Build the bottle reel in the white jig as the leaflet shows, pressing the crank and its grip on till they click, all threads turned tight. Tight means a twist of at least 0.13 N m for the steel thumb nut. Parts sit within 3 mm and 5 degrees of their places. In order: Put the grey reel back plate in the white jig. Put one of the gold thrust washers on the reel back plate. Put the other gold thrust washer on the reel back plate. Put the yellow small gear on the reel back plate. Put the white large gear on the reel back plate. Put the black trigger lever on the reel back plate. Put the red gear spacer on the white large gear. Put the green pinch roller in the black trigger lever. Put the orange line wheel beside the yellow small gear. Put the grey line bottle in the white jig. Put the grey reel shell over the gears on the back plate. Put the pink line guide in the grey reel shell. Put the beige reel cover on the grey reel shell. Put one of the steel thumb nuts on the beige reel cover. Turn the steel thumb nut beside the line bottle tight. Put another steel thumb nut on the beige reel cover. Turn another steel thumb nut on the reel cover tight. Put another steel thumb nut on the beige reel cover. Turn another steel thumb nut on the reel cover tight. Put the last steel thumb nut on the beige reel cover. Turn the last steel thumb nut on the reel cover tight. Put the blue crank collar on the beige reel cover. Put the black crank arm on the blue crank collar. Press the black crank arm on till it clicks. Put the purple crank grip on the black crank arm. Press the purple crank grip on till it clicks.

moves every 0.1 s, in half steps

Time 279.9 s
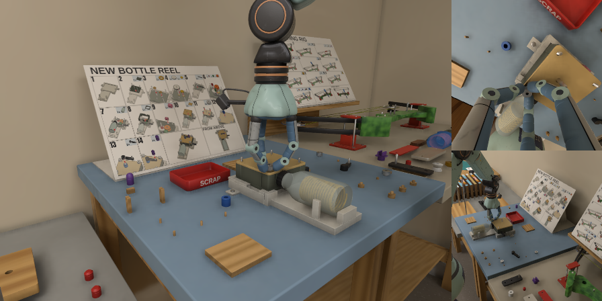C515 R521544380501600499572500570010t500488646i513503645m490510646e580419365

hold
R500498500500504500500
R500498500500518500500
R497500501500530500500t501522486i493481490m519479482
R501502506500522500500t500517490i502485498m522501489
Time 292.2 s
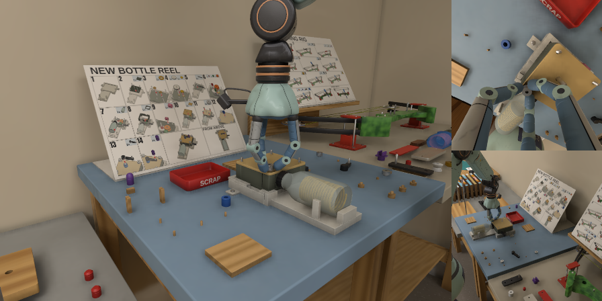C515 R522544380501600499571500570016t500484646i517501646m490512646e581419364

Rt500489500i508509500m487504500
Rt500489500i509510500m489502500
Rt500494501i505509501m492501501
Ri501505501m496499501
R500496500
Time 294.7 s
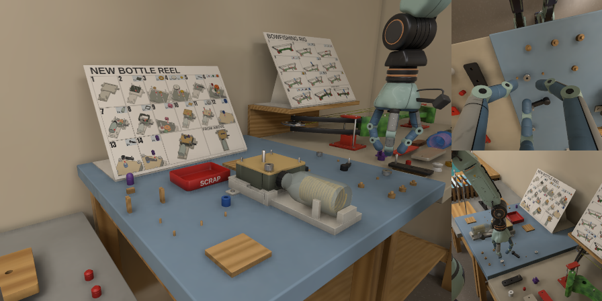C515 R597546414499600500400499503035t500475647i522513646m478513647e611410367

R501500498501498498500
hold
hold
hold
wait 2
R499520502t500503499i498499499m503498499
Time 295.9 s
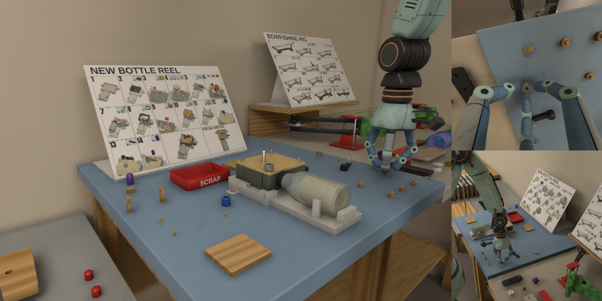C515 R596557414500600500400500503025t500480646i518511645m482510645e606415379

R500516500t500497501i502501502m498502502
R500504500500502500500i501501501
R500500500t500497501m497502501
hold
Rt500505500i496498500m504497500
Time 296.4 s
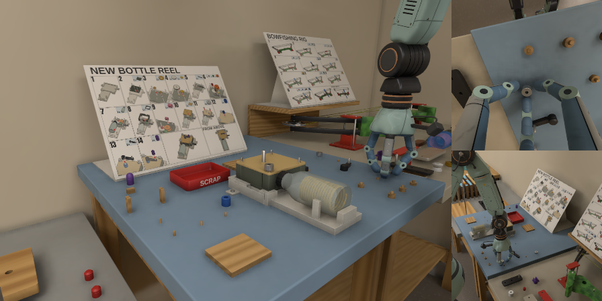C515 R596559413500600500400500504029t500477646i519511646m481511646e605416381

hold
hold
Rt500505500i496497500m505497500
Rt500505500i496498500m505497500
Ri496498500
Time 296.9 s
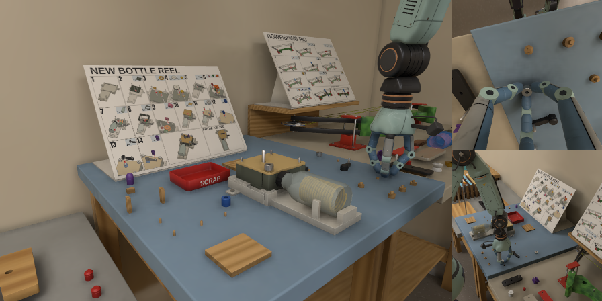C515 R596559414500600500400500504015t500485647i514508647m487507647e605416381

Rt500501500i500499500m505497500
Rt500503499i496497498m504498498
Rt500505497i494496496m506497496
hold
Ri494497497
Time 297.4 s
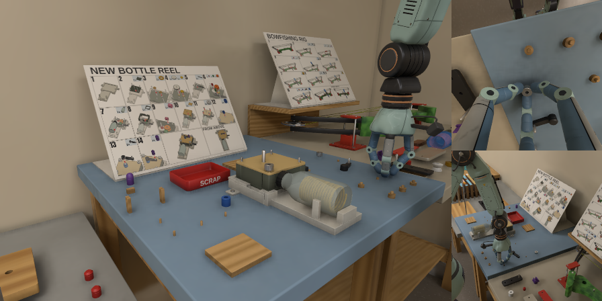C515 R596559413500600500400500504013t500485646i514508646m488507646e605416381

hold
hold
R498472499500496500500
R492446497500488500500
R470444488500464500500
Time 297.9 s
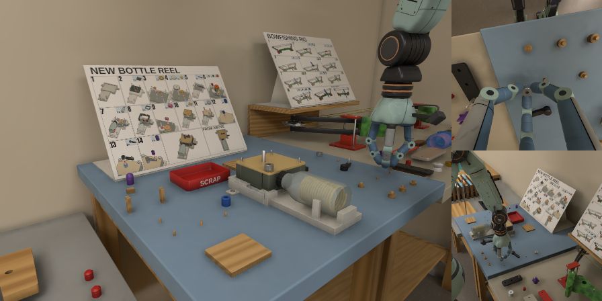C515 R595552413500600500400500496013t500485646i514508646m488507646e607413375

R448454482500436500500
R436468479500420500500
R430478475498416499500
R430480475498414499500t500504499i495497498m504496498
R430482475500414500500
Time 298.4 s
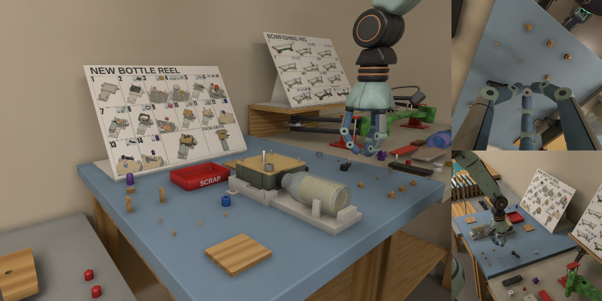C515 R577544407501600500431501427013t500485646i514508646m488507646e607411366

R429482474499412502500
R430480475499412502500
R430480475499414502500
R430480475499414502500
R430482475500412500500
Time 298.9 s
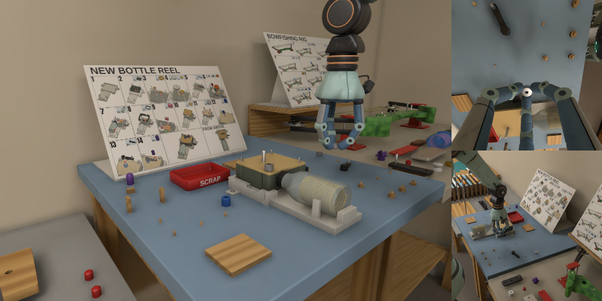C515 R557539400500600500508500400013t500485647i513508646m488506646e603411364

R430482475500414500500
R430482475499414502500
R434486478499416502500
R450506483500436500500
R465524488500456500500
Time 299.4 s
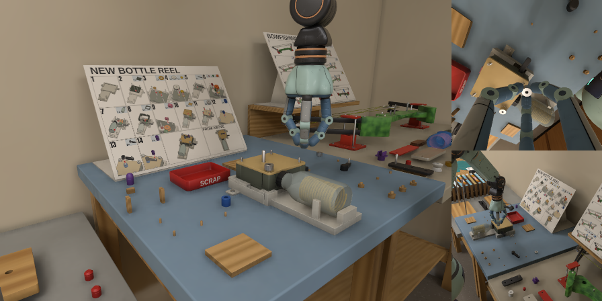C515 R541537394501600500571499430013t500485647i513508646m488506646e596413365

R483522494499478502500
hold
hold
hold
hold
hold
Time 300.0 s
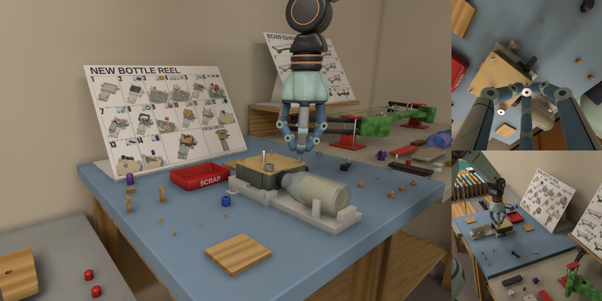C515 R540539394500600500576500435013t500485647i513508646m488506646e594414366

hold
R498508499
R498516496
R498520496
R498520499
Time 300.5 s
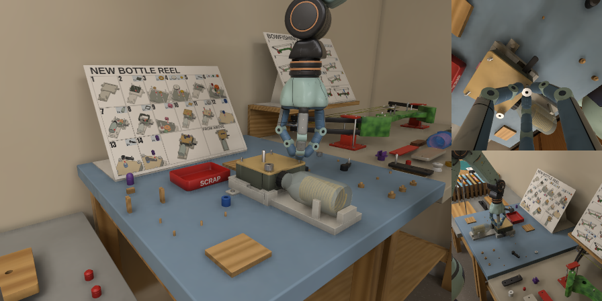C515 R539543393500600500576500434013t500485647i513508646m488506646e592415367

R500512500
R502504501
hold
hold
R499500502500546500500t500505497i497496498m505498498
R499500502498592499500
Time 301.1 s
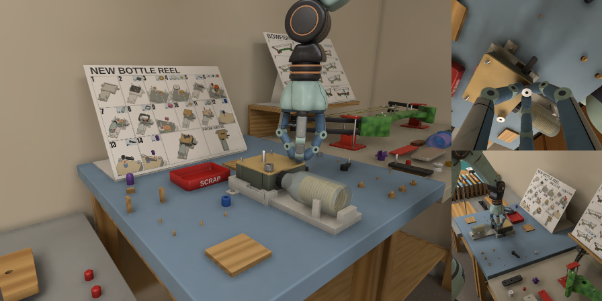C515 R539544393500600500565500424013t500485647i513507646m488507647e591415367

R499500502498606499500
R499500502500610500500i495498498m504496498
R500500500500610500500
R502500501500610500500
R502500501500610500500
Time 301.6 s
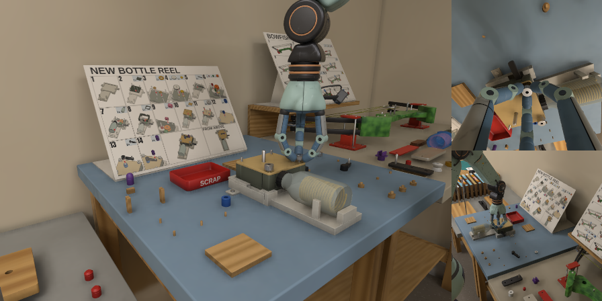C515 R539544394500600500469500405013t500486646i514507646m488507647e590416368

R500500500498610499500
R500500500498610499500
R502500501500608500500
R502500501500610500500
R502500501500610500500
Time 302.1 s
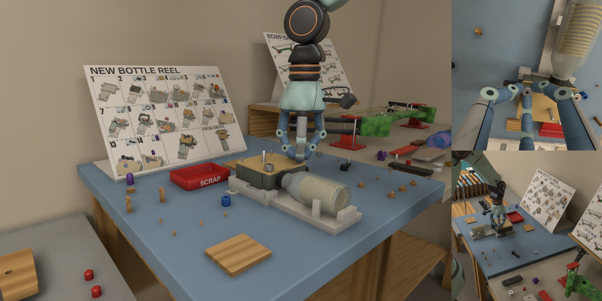C515 R539544394500600500402500479013t500486646i514507646m488507647e590416368

R500500500500610500500
R500500500499610502500
R500500500499608502500i494498498m503496498
R500500500498610499500
R500500500498610499500
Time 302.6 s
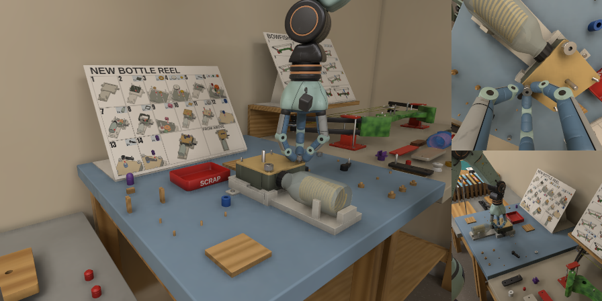C515 R540544394500600499432501574013t500485646i514507646m488507647e590416368

R500500500500610500500
R500500500500610500500
R500500500500610500500
R500500500500610500500
R501500498500610500500
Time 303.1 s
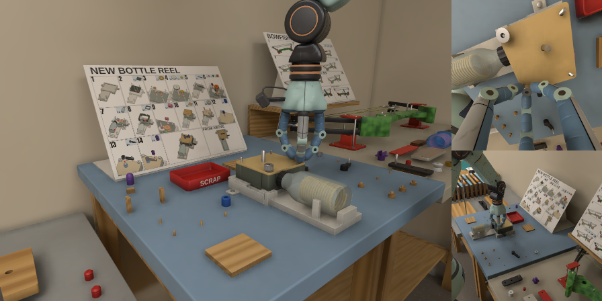C515 R540544394500600499530500596013t500485646i514507646m488506647e591416368

R500500500500610500500
R500500500500610500500t500504499i494499498
R500500500499610502500
R500500500499608502500
R500500500500610500500
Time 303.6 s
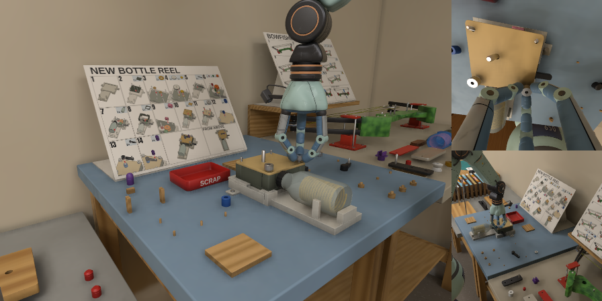C515 R540544394500600499598500522013t500485647i513508646m488506647e591415368

R498500499498600499500
R498500499500564500500
R500500500500524500500
hold
hold
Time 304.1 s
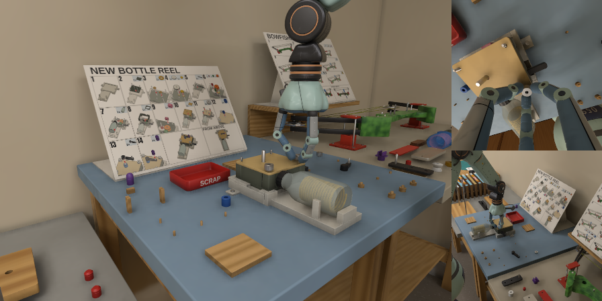C515 R539544393500600499596500473013t500485647i513508647m488506647e591415368

Rt500502499i498499499m502499499
R500500500500490500500t500499500i500499500m501500500
R500500500500452500500t500498500i502501500m498501500
R500500500501412498500t500497500i502502500m497501500
R500500500501392498500
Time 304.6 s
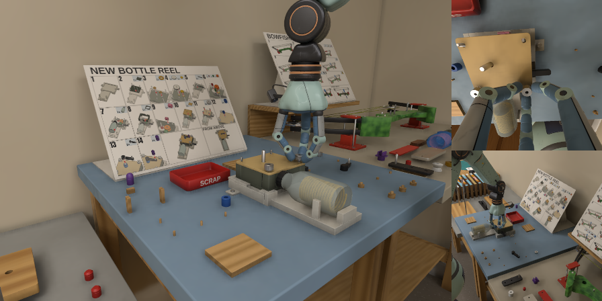C515 R539544393501600500598499519018t500482647i515509647m486507647e590416368

R500500500500390500500t500499500
R502500501500392500500i500499500m499501500
R502500501500390500500i500499500
R500500500500388500500m500501500
R500500500500388500500m500501500
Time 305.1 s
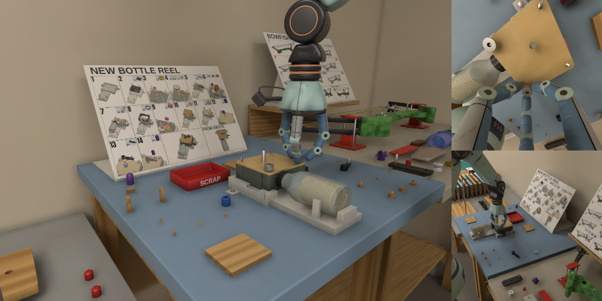C515 R539544394501600500533500595020t500482647i515509647m484508647e590416368

R500500500500388500500
R500500500500390500500
R500500500500392500500
R500500500500390500500
R500500500500388500500
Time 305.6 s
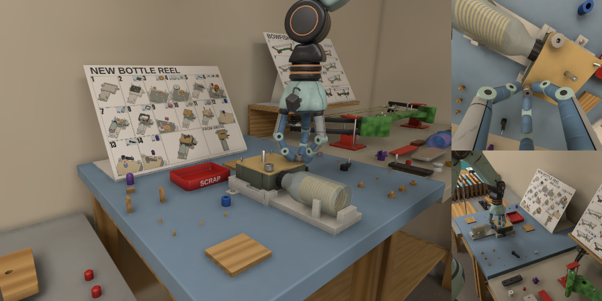C515 R540544394500600500434501575020t500482647i515509647m484509647e591415368

R499500502500388500500
R499500502501390498500
R500500500501390498500
R501500498500390500500
R500500500500392500500
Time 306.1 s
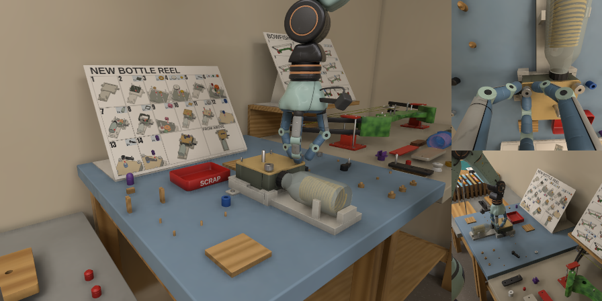C515 R540544394501600500402500481020t500482647i515509647m484509647e591415368

R500500500500390500500
R500500500500388500500
R500500500500390500500
R500500500501390498500
R500500500501390498500
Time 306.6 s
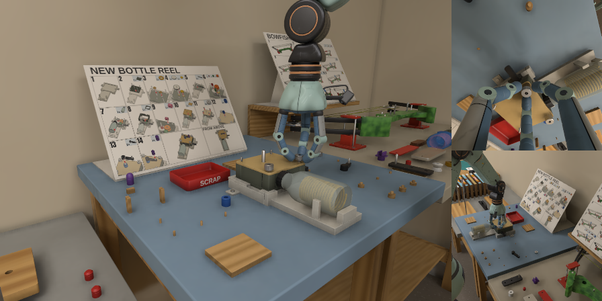C515 R539544394501600500468500405020t500482647i515509647m484509647e590416368

R500500500500390500500
R500500500500388500500
R500500500500390500500
R500500500500390500500
R500500500500398500500
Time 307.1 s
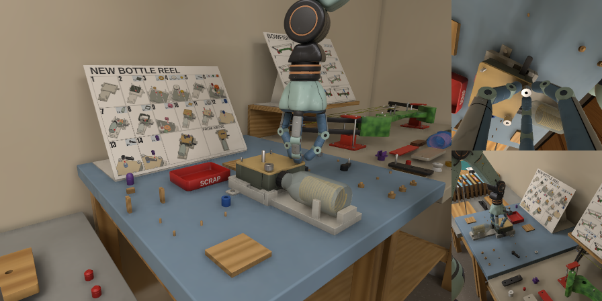C515 R539544394501600500566499425020t500482647i515509647m484509647e590416368

R500500500500438500500
R500500500500478500500
hold
R500500500500500500500
Rt500506500i495497500m505497500
R500498500
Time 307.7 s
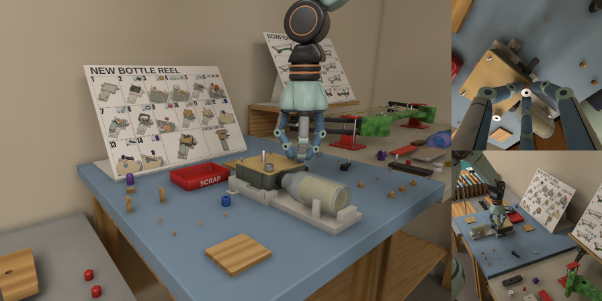C515 R539544394501600500579499439020t500482647i515509647m485509647e590416368

R500498500500502500500t500506500i495497500m505497500
R501498498500508500500t500503499i498498499m502499499
R501500498500522500500t500506497i493496496m507496496
R500500500500560500500
R502500501500598500500
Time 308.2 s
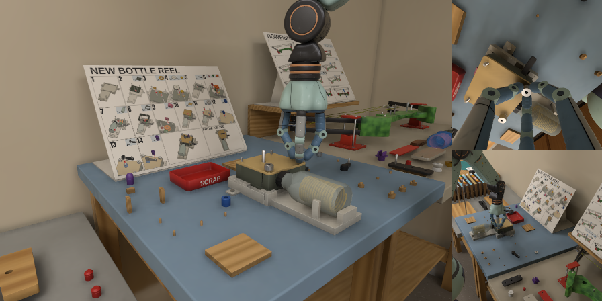C515 R539543394501600500562499422013t500485647i513507647m488508647e591415367

R502500501500614500500
R500498500500618500500
R500498500500618500500
R500500500500618500500
R500500500500616500500
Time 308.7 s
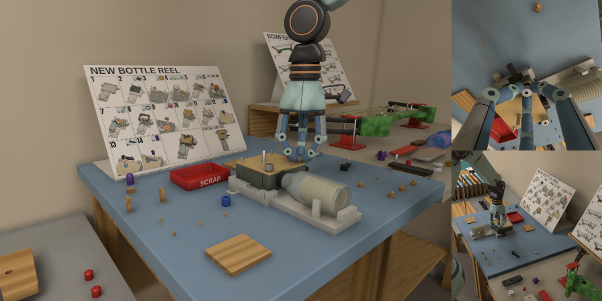C515 R540544394501600500459500409013t500486647i513507647m488508647e591415368

R500498500500618500500
R500498500500616500500i493498496m505494496
R500498500500618500500
R500500500500618500500
R500500500500618500500
